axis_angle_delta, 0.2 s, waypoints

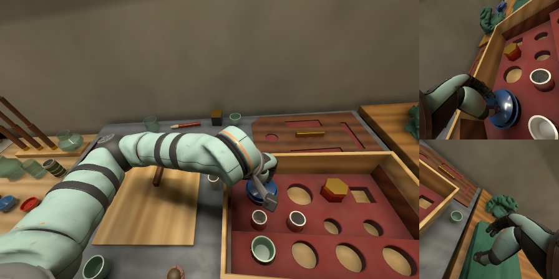R 520 -362 172, 0 -1 -100, 100 0 0, 46, tips 13 10 104, 18 69 105, 3 69 105. L 481 62 84, -1 0 -100, -94 35 0, 14, tips 13 -26 104, 18 -52 105, 3 -53 105. Base. Head 25 28. Camera 234 38 465, 62 38 -69, 41 -90 -13

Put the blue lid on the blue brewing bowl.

right position: 0.0 0.0 0.0; rotation: -0.22 0.69 0.69 0.1; thumb: 0.0 0.0 0.0; index: 0.0 0.0 0.0; middle: 0.0 0.0 0.0
left position: 0.2 0.0 -0.7; rotation: 0.39 -0.91 0.14 0.1; gripper: 0.0; thumb: 0.0 -0.8 -0.2; index: 0.0 0.6 -0.2; middle: 0.1 0.4 -0.1
base: 0.0 0.0 0.0
